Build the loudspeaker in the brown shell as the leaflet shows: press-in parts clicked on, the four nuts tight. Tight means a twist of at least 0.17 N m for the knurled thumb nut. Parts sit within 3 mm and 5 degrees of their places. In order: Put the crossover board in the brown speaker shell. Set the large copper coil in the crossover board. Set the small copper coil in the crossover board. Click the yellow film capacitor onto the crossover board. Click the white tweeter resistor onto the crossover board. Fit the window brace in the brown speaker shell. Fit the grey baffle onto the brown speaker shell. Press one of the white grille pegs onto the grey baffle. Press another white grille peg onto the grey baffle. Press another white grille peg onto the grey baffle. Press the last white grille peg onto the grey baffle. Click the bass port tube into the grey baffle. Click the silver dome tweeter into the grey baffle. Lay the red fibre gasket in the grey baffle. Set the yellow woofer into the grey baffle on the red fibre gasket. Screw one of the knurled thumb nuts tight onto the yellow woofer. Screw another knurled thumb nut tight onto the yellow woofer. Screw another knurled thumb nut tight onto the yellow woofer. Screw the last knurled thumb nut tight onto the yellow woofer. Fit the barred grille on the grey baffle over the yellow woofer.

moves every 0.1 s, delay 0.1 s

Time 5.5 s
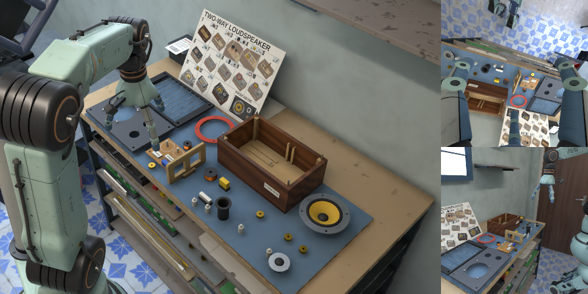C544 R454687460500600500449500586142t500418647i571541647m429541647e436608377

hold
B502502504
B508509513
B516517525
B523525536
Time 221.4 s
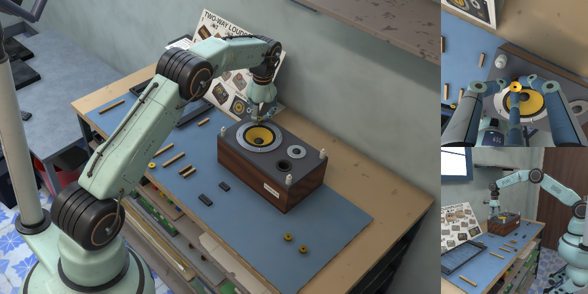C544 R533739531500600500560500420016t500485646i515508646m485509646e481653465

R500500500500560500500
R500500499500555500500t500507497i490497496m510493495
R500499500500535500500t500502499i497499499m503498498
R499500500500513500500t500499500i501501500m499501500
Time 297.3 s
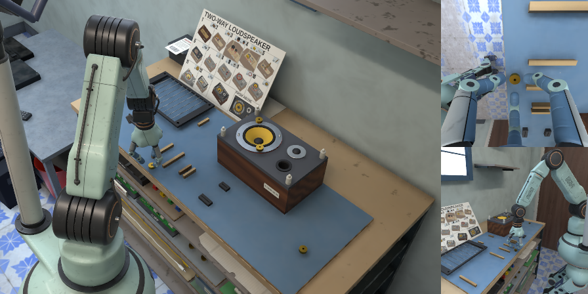C544 R445766510500600500597500523036t500474646i522513646m478513646e444631464

hold
hold
hold
R501504499500501500500
R501509499499501500500
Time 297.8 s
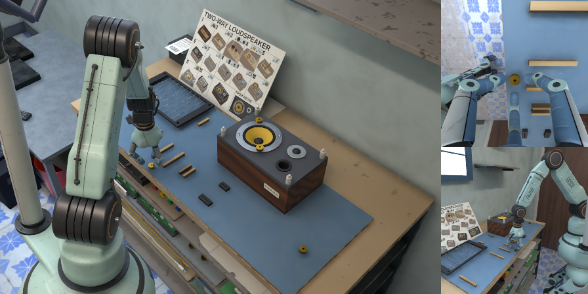C544 R445767510500600501597499523036t500474646i522513646m478513646e444631464

R501511499
R500510500
R500507500
R500504500
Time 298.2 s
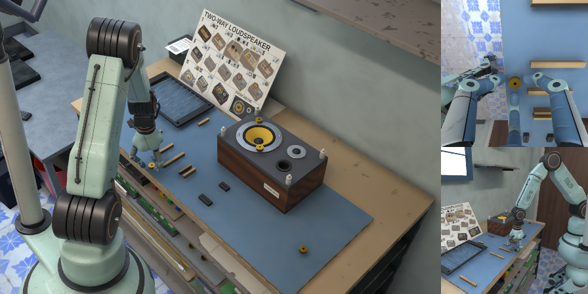C544 R446771510500600500598500522036t500474646i522513646m478513646e445634466

R500502500
R500501500
Rt500504500i497498500m504498500
hold
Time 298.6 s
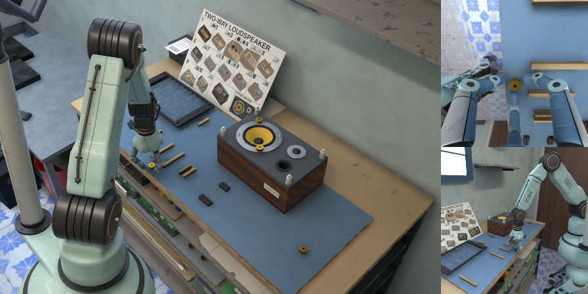C544 R446772510500600500598500522036t500474646i522513646m478513646e445635467

Rt500504500i496498500m504498500
Rt500504500i496498500m504498500
Rt500504500i496498500m504498500
Rt500504500i496498500m504497500
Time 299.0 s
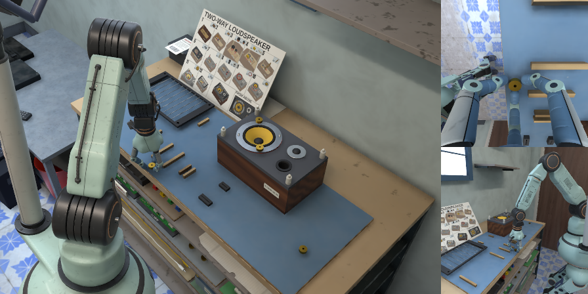C544 R446772510500600500598500522026t500479646i519511646m482511646e445635467

Rt500504500i496498500m504497500
Rt500504500i496498500m502499500
Rt500501499i497498498m504498498
Rt500505497i492495495m509495495
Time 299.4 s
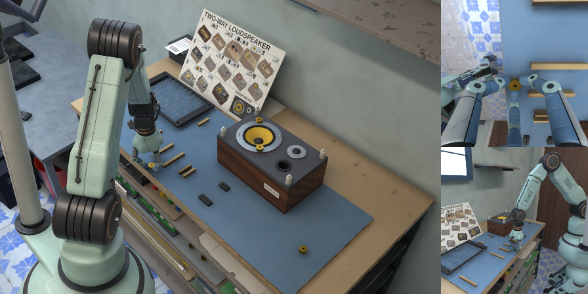C544 R446772510500600500598500522019t500483647i516509647m485509647e445635467

Rt500509495i488492493m514492492
Rt500510495i487493493
Ri488494494
Rt500509496
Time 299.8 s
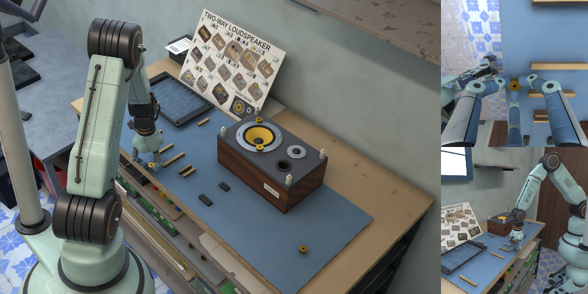C544 R446772510500600500598500522017t500484646i515508646m486508646e445635467

hold
hold
R500486500
R502473500500498500500
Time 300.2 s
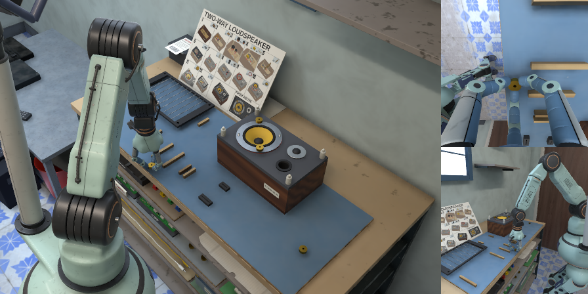C544 R446772510500600500598500522017t500484645i515508646m486508646e445635467

R508471500500490500500
R515475501500480500500
R521480503500471500500
R523484503500467500500
